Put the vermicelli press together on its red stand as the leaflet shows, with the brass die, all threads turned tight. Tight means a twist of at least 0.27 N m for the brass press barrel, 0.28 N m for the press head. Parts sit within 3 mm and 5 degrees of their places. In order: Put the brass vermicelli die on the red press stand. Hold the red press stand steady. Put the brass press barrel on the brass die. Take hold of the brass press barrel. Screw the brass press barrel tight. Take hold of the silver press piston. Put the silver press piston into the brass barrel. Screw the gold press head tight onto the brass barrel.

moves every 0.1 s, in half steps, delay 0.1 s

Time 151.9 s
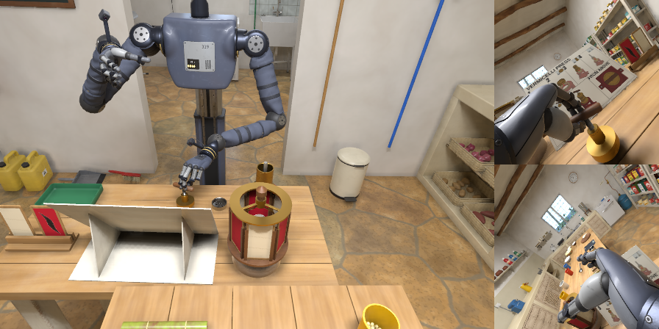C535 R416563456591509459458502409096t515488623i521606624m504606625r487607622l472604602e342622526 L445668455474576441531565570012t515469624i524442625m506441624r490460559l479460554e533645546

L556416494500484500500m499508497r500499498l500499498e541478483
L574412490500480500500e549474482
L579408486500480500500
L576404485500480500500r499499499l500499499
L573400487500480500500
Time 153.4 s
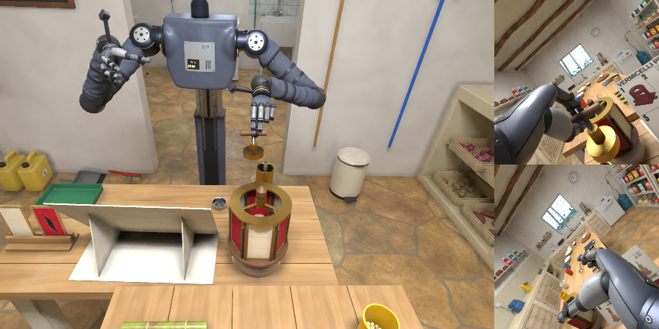C535 R417562456591509459458502409096t515488623i521606624m504606625r487607622l472604602e342622526 L511611452500576435499565576012t515469624i524442625m506441625r490457556l478458551e575612551

L553518508
L528510504
hold
hold
L499498503
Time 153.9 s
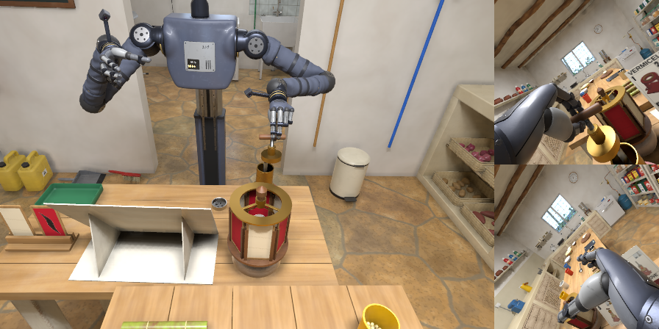C535 R416563456591509459458502409096t515488623i521606624m504606625r487607622l472604602e342622526 L521614453501576435498565576012t515469624i524442625m506441625r490457556l478458551e579605557

L497500503500498500500
L487506501503496503500
L476514499504494505500
L480522498503496503500
L489528500503498501500
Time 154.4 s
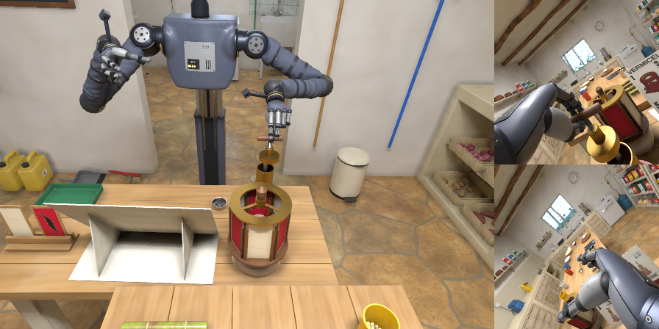C535 R416563456591509459458502409096t515488623i521606624m504606625r487607622l472604602e342622526 L518616453501577437494563577012t515469624i524442625m506441625r490457556l478458551e576611555

L498530501
L501528502
L499524503
L499520503
L498514501
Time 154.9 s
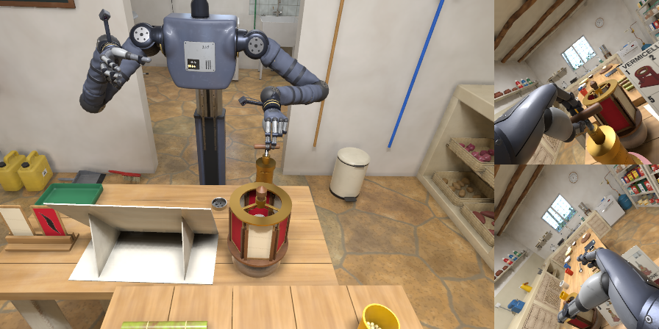C535 R417562456591509459458502409096t515488623i521606624m504606625r487607622l472604602e342622526 L517624453502578437494563578012t515469624i524442625m506441625r490457556l478458551e574615557

L500512500
hold
L499502503
hold
hold
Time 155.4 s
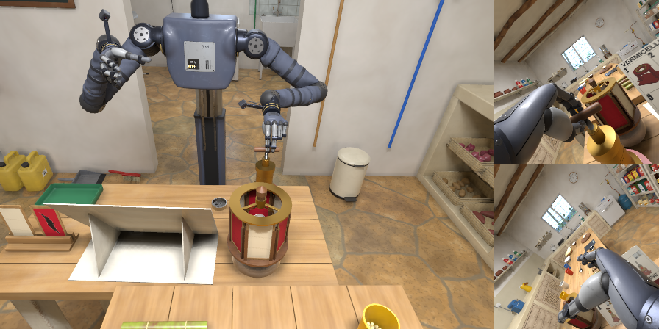C535 R416563456591509459458502409096t515488623i521606624m504606625r487607622l472604602e342622526 L517626453502578437494563578012t515468624i524441625m506441625r490457556l478458551e573616558

L500498500
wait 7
L498502501t502485496i498507498m500505498
L501502502t501496499i500502499m500502499
L507496506t500501500i500499500m500499500
L515490509499502498500t500503500i500498500m500498500
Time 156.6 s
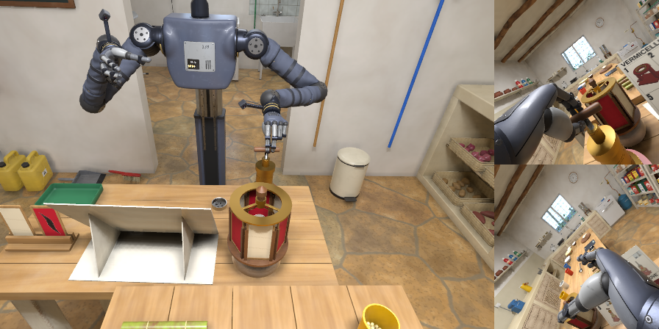C535 R416562456591509459458502409096t515488623i521606624m504606625r487607622l472604602e342622526 L518626453502578437494563578013t515468624i524440625m506440625r490457556l478458551e574615558

L520484511500502496500t499504500i500497500m500497500
L522484510t500504500i500495500m500495500
L525488492t500512500i500486500m500487500r500501502l500501501
L525494466499500498500t500510500i500487500m500487500r500502506l501502506
L514498440r500502504l500502504
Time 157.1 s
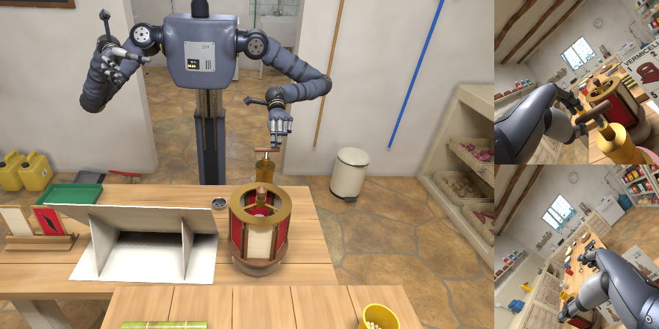C535 R416562456591509459458502409096t515488623i521606624m504606625r487607622l472604602e342622526 L523622453503578437496563578032t515478624i524430626m506430625r490457557l478459551e578609559

L497500427t500502500r500502507l501502504
L468498435l500501504
L443496453r500501505
L427496486t502496500r500500502e452544449
L425496517r500500501l501500501
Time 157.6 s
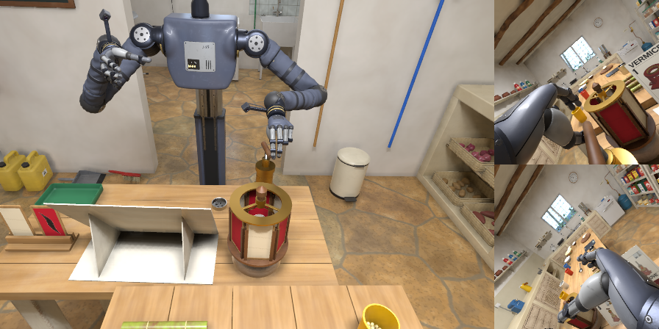C535 R417563456591509459458502409096t515488623i521606624m504606625r487607622l472604602e342622526 L517622438503578437496563578045t511484624i524424625m506424625r490460565l478461558e568620544

L439500550t507499501
L465502571t506504501
L502504577
L537504567t502506500e549460564
L564504543e561434563
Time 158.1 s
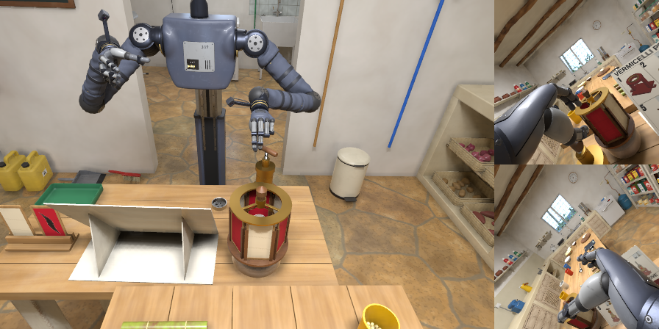C535 R416563456591509459458502409096t515488623i521606624m504606625r487607622l472604602e342622526 L508622452503578437497563577040t519479625i524424625m506424625r490460566l479461559e570620552

L573502514t498506500e557424552
L568502480t496504500e537440526
L554500453t494502500
L528500434t494499500
L501500426t495497500
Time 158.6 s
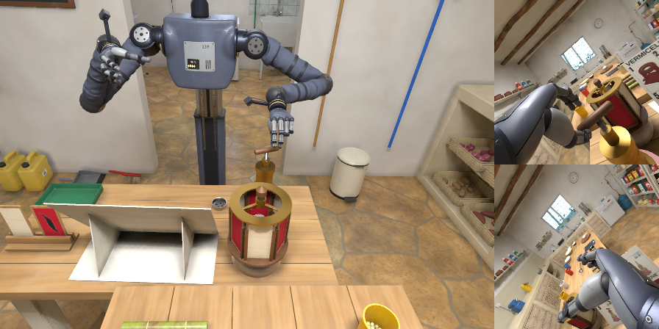C535 R416562456591509459458502409096t515488623i521606624m504606625r487607622l472604602e342622526 L525622450503578437496563578049t517488625i524424625m506424625r490460566l479461559e577609556

L466500436t497495500
L440500456t499494500
L425498488t501493499
L425498519t504494500e462538473
L439502552t507498500e481524502
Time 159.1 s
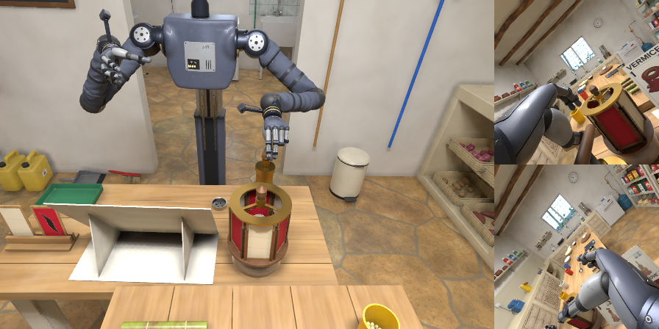C535 R417563456591509459458502409096t515488623i521606624m504606625r487607622l472604602e342622526 L513622438503578437497563578041t509480624i524424625m506424625r490460566l479461559e566621543

L465504571t507502501
L502504577t506505501
L535504568t503506500
L560504544t501507500
L572504517t498506500
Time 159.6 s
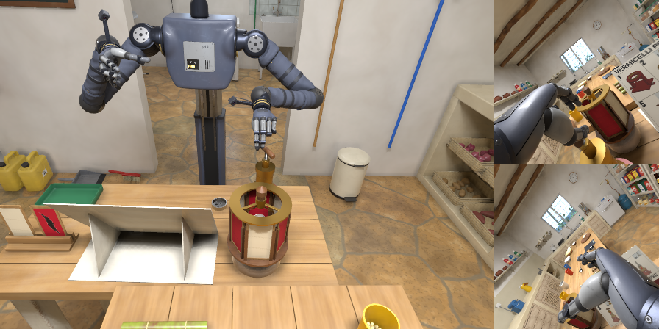C535 R416562456591509459458502409096t515488623i521606624m504606625r487607622l472604602e342622526 L511622455503577437497563577040t519479624i524424625m506424625r490460566l479461559e573616556

L564502488t497505500e541434526
L549500466t495503500e522460501
L526496459t495501500
L510494461t494496500
L502492464t494489500
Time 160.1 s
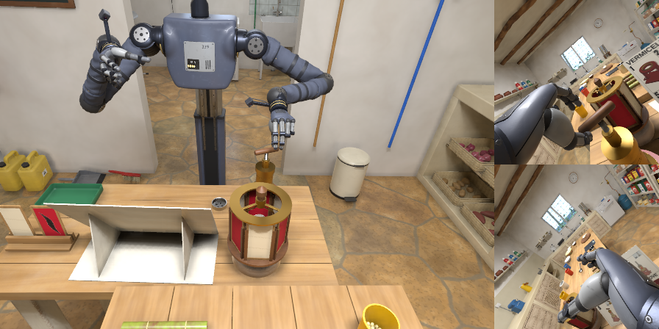C535 R416562456591509459458502409096t515488623i521606624m504606625r487607622l472604602e342622526 L523623450503578437496563578057t518496624i524424625m506424625r490460566l479461559e578608557

L504490468t495483500
L505488470t496478500
L505488470t497473499
Lt498469499
Lt498464498
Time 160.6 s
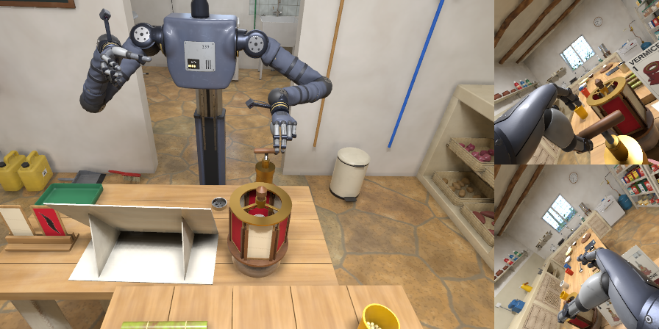C535 R417562457591509459458502409096t515488623i521606624m504606625r487607622l472604602e342622526 L524622446503579438496562579064t514503624i524424625m506424625r490460566l479461559e576610553

Lt499460497
Lt500457495
Lt501454494
L504486483t500461496i500489500m500489500
L502474495t500469499i500482500m500482500
L501462513t500470499
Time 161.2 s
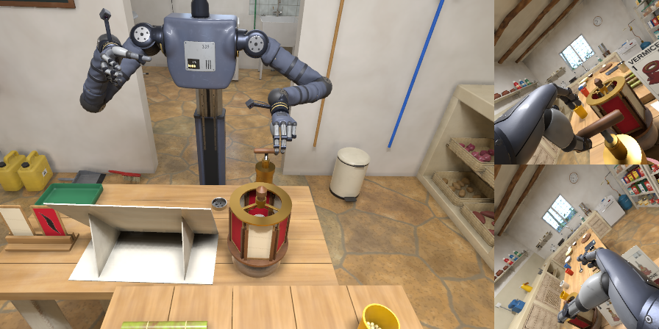C535 R417562457591509459458502409096t515488623i521606624m504606625r487607622l472604602e342622526 L524622446503579439496561579070t514500624i524415626m506414625r490460566l479461559e577609554

L500450530t499471499
L500440546
L520446531t501475499
L548460501500500500500t502514501e534412523
L577472467498500501500t502525501e528410519
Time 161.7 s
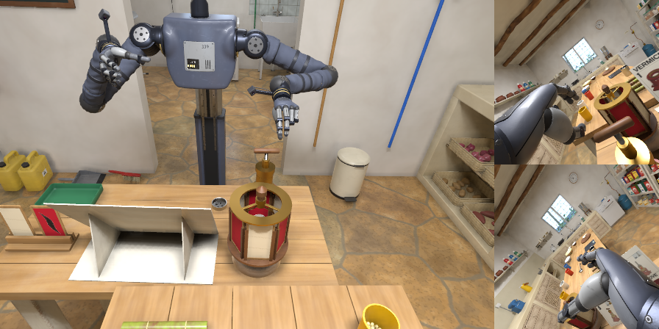C535 R416562457591509459458502409096t515488623i521606624m504606625r487607622l472604602e342622526 L529610452503577437496564577054t514475624i524406625m506406625r490460566l479461559e584594559

L589486445496500500500t501525500e519436514
L575510442491500499500
L552532448487500499500
L532536458
L524524464496500500500t500501500
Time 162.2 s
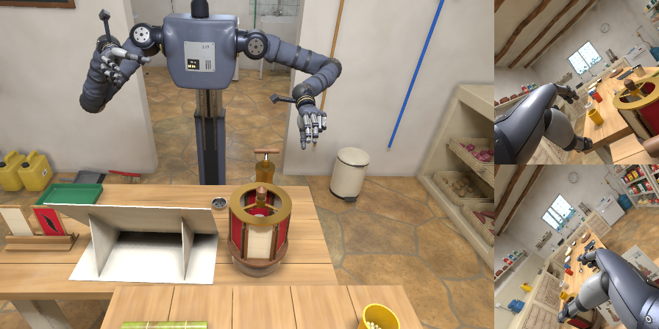C535 R416563456591509459458502409096t515488623i521606624m504606625r487607622l472604602e342622526 L546614439503573431497569573079t515500624i524406625m506406625r490460566l479461559e584595560

L514508477
L505502491
hold
hold
L498500501
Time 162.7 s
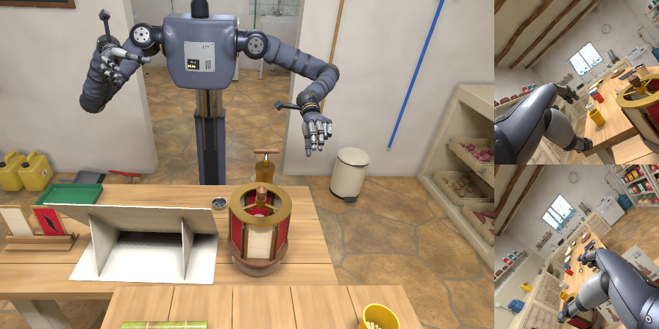C535 R416562456591509459458502409096t515488623i521606624m504606625r487607622l472604602e342622526 L548615436503572431497569572080t515501624i524406625m506406625r490460566l479461559e583597558

hold
hold
hold
hold
hold
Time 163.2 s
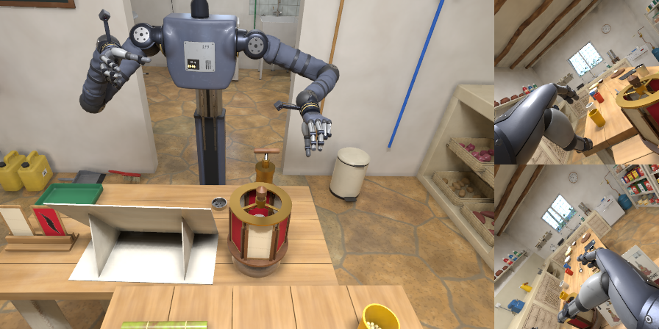C535 R416563456591509459458502409096t515488623i521606624m504606625r487607622l472604602e342622526 L548615436503572431497569572080t515501624i524406625m506406625r490460566l479461559e582598558

hold
hold
hold
hold
hold
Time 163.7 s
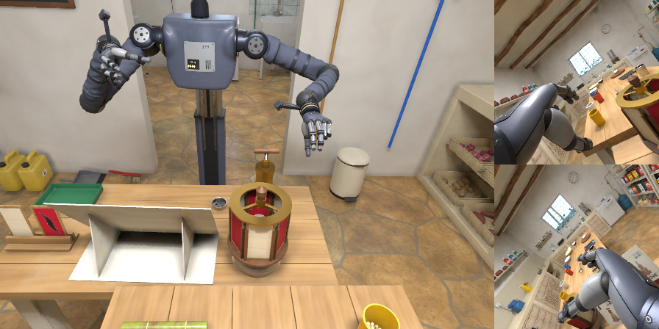C535 R416563456591509459458502409096t515488623i521606624m504606625r487607622l472604602e342622526 L548615435503572431497569572080t515501624i524406625m506406625r490460566l479461559e582598558

done
